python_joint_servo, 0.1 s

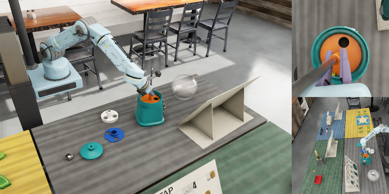R joints 70 53 -1 71 -115 -68 -87, 394 -583 167, 61 9 -79, 15 -99 0, 14. Torso joints 520. Base. Camera -203 -1424 879, 45 68 -58, 84 -53 3
arm.servo_j([1.219, 0.926, -0.012, 1.232, -2.006, -1.188, -1.513])
arm.gripper.move(0.014)
torso.move(0.520)
base.move(0.000, 0.000, 0.000)

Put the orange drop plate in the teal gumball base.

arm.servo_j([1.219, 0.940, -0.012, 1.238, -2.001, -1.173, -1.535])
arm.gripper.move(0.000)
